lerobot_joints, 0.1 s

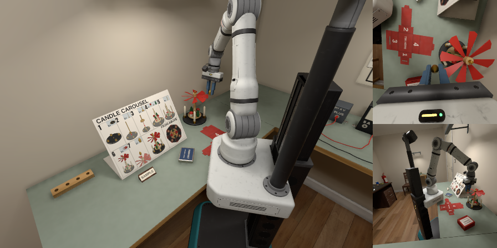R joints 72 17 116 8 55 -143, 214 -392 220, 6 16 -99, 92 -39 0, 18. Torso joints 519. Base. Camera 156 649 725, 15 -80 -58, -98 -18 -1
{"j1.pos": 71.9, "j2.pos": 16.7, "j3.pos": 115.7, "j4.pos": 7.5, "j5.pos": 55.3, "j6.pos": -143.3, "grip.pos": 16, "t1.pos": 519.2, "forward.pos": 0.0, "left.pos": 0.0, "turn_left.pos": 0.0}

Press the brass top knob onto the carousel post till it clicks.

{"j1.pos": 66.7, "j2.pos": 19.5, "j3.pos": 108.3, "j4.pos": 8.3, "j5.pos": 59.5, "j6.pos": -138.1, "grip.pos": 0, "t1.pos": 519.1, "forward.pos": 0.2, "left.pos": 0.0, "turn_left.pos": 0.0}
